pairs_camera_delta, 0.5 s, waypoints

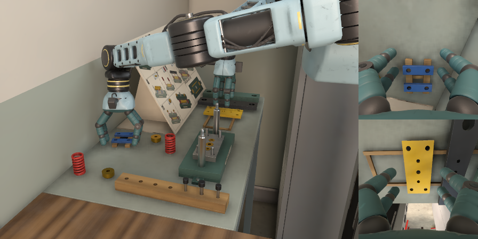R 147 -72 1131, 1 92 40, 30 -38 87, 69, tips 19 -43 132, 19 43 131, -19 42 131, -19 -43 131. L -162 54 944, 0 98 20, -100 -1 5, 69, tips 19 42 131, 19 -43 131, -19 -43 131, -19 43 131. Base. Camera 1273, -1 -92 -40

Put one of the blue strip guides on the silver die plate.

R: position x=+0 y=+0 z=+0 grip=+1 thumb thumb_x=+0 thumb_y=+0 thumb_z=+0 index index_x=+0 index_y=+0 index_z=+0 middle middle_x=+0 middle_y=+0 middle_z=+0 ring ring_x=+0 ring_y=+0 ring_z=+0 | L: position x=+0 y=+5 z=+2 rotation rx=+0.1 ry=+0.0 rz=+0.1 grip=+1 thumb thumb_x=+0 thumb_y=+0 thumb_z=+0 index index_x=+0 index_y=+0 index_z=+0 middle middle_x=+0 middle_y=+0 middle_z=+0 ring ring_x=+0 ring_y=+0 ring_z=+0 | base forward=+0 left=+0 turn_left=+0.0
